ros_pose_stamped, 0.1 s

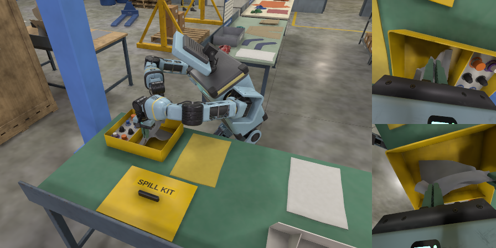R 445 -16 153, 0 0 -100, 70 72 0, 2. L 563 80 128, 0 0 -100, 71 -71 0, 6. Base. Camera 753 1164 996, -30 -75 -59, -92 38 -1
right_pose: {position: {x: 0.4446, y: -0.0158, z: 0.1531}, orientation: {x: -0.377, y: -0.926, z: 0.001, w: 0.002}}
right_gripper: {position: 0.0024}
left_pose: {position: {x: 0.5632, y: 0.0797, z: 0.1281}, orientation: {x: 0.924, y: 0.383, z: -0.002, w: 0.001}}
left_gripper: {position: 0.0062}
base: {forward: 0.0000, left: 0.0000, turn_left: 0.000}

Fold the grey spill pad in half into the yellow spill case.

right_pose: {position: {x: 0.4454, y: -0.0146, z: 0.1771}, orientation: {x: -0.377, y: -0.926, z: 0.002, w: 0.002}}
right_gripper: {position: 0.0011}
left_pose: {position: {x: 0.5609, y: 0.0813, z: 0.1491}, orientation: {x: 0.924, y: 0.383, z: -0.002, w: -0.001}}
left_gripper: {position: 0.0039}
base: {forward: 0.0000, left: -0.0001, turn_left: 0.000}
